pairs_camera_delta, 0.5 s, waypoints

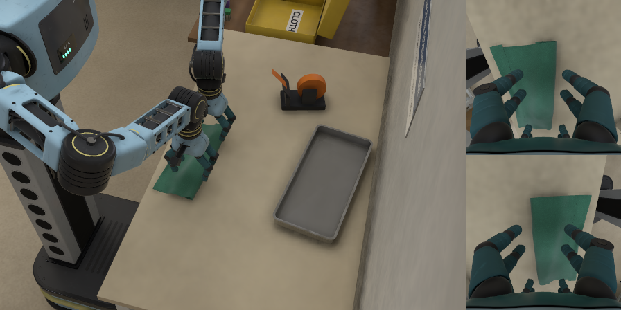R -100 29 1385, 0 63 77, -94 -27 23, 63, tips 19 -40 131, 19 39 131, -19 38 131, -19 -39 131. L -57 -71 1468, 0 63 77, 93 28 -23, 58, tips 19 36 131, 19 -38 131, -19 -37 131, -19 37 131. Base. Camera 1145, 0 -64 -77

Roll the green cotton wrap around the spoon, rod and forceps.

R: position x=+5 y=+10 z=+34 rotation rx=+0.0 ry=+2.4 rz=+2.8 grip=+3 thumb thumb_x=+0 thumb_y=-2 thumb_z=+0 index index_x=+0 index_y=+2 index_z=-1 middle middle_x=+0 middle_y=+3 middle_z=+0 ring ring_x=+0 ring_y=-2 ring_z=+0 | L: position x=+2 y=+34 z=+15 rotation rx=-0.1 ry=+2.5 rz=+2.4 grip=-2 thumb thumb_x=+0 thumb_y=+0 thumb_z=+0 index index_x=+0 index_y=+2 index_z=+0 middle middle_x=+0 middle_y=+1 middle_z=+0 ring ring_x=+0 ring_y=-1 ring_z=+0 | base forward=+0 left=+0 turn_left=+0.0
